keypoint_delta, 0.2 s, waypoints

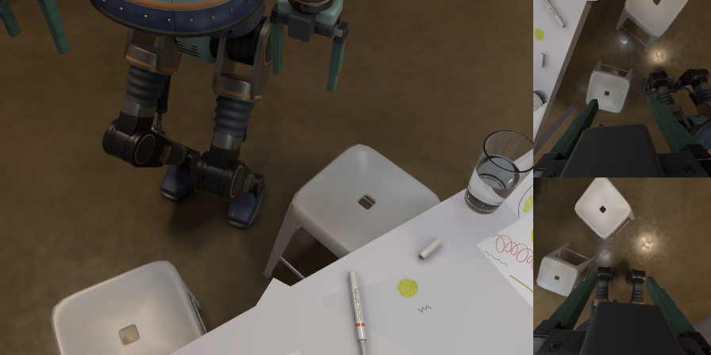R -343 542 642, 0 100 0, -91 0 41, 80. L 61 592 616, 0 100 0, -91 0 41, 80. Camera 823, 0 82 58, 100 0 0

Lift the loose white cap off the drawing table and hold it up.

R500500500 L507506494499500497501500503
